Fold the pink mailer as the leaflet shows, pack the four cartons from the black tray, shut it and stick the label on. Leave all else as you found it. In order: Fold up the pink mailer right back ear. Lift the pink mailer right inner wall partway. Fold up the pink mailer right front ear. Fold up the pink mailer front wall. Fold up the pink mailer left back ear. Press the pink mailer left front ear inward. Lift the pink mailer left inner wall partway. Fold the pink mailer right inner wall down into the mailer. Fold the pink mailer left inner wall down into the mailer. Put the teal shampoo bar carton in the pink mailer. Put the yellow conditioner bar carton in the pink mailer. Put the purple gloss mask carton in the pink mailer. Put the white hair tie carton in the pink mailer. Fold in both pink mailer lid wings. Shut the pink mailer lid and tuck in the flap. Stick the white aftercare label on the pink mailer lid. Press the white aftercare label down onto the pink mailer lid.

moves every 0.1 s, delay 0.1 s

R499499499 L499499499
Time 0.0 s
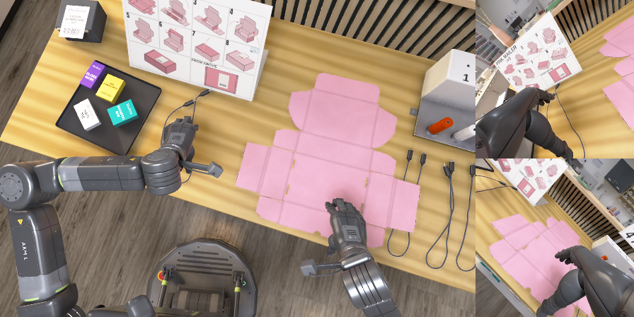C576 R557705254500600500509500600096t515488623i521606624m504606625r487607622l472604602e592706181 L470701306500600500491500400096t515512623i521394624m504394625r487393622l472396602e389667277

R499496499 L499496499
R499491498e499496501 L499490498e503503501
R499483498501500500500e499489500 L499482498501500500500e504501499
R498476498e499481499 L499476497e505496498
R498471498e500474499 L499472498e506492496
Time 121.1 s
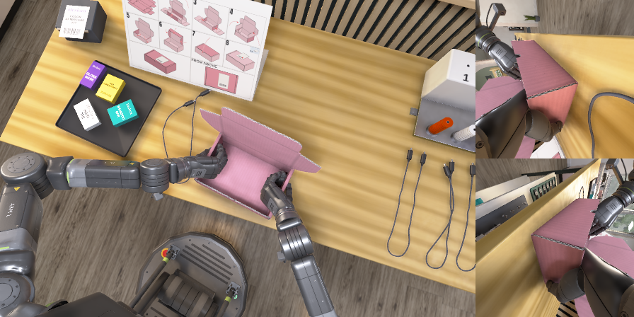C576 R533733286546562564413518546008t516533623i521557624m504555624r488553622l472555609e556701173 L482733310524562575411484542006t515465624i522443626m504444625r488446622l472447609e373691285

R500489499t500498500i500502500m500502500r500502500l500502500 L500490500t500501500i500498500m499498500r500498500l500498500
R499478499t500498500i500502500m500502500r500503500l500503500 L500479499t500502500i500498500m500498500r500497500l500497500
R499467499t500497500i500503500m500503500r500503500l500503500 L499468499t500502500i500498500m500497500r500497500l500497500
R498460498t500493500i500507500m500509500r500508500l500507500 L498460497t500506500i500493500m500492500r500492500l500493500
R498460496500501501500t500496501i500504501m500507501r500509500l500508500 L494460496499499500500t500502500i500497500m500497500r500495500l501493500
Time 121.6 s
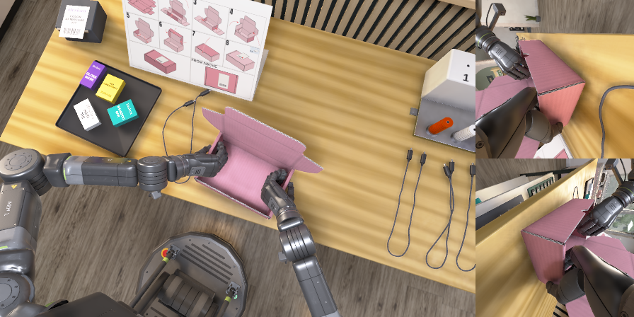C576 R533727287546562564413518546012t516531623i521559624m504557624r488555622l472558609e558698174 L482728310524562575411484542011t515467624i522440626m503442625r488443622l472445609e372688287

R499468496501503507500t500492501i500508501m500511501r500509499l500512500 L479470500495495499500t500507500i500493499m500493500r500491500l500488500
R502478497501506514500i500508501m500509501r500510500l500511500 L461480506490490498500t500511500i500491499m501490500r500489500l500490500
R504485496502508518500t499496500r500509500l500508500 L448489511487488498500t500516501i499486500m501485500r500489500l499484500
R505486496502509519500m500503500 L447491514487487498500t500518500i499483500m500483500r500486500l499481500
R508486494502509519500 L448494517487487498500t500518500i500483500m500483500r500485500l500481499
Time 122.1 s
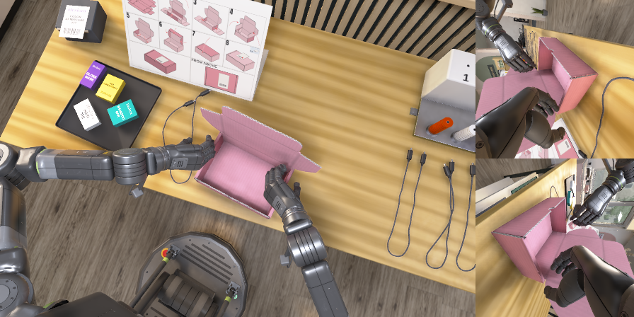C576 R533713285541566562414507550034t516522624i521570626m504571625r488569621l473572609e560695174 L472714311519567571407488536033t515477624i522430625m504430625r488430622l472431609e362679287

R511486493502509519500 L449495520486486498500t500518500i500482500m500483500r500482501l501483497
R513488491502509519500 L451496521486486497500t500518500i500483500m500483500r500482499l501486495
R514488490503509519500 L452497523486486497500t500515498i500487499m500483499r500480499l500487494
R517488488502509519500 L454499523486486497500i500492499
R519488486502509519500 L456500525486486498500i500495499m500494500r500492500
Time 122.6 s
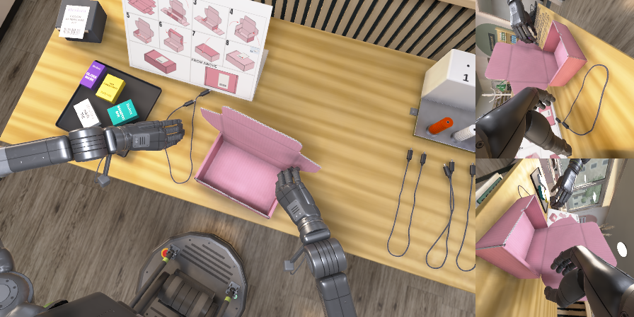C576 R537706282526576560426476563036t515521624i521572626m504572625r488573622l473575609e561695166 L445712321507583555401499514094t515509624i521400625m504400626r488401622l472400605e343666279

R521489485502508519500 L460502524486487498500i500497499
R522490484502508518500 L462503524486487498500
R524490483502509518500 L465504523486486497500
R526491481502509519500 L467505524486486497500
R528491479502509519500e500493471 L472506522486486497500
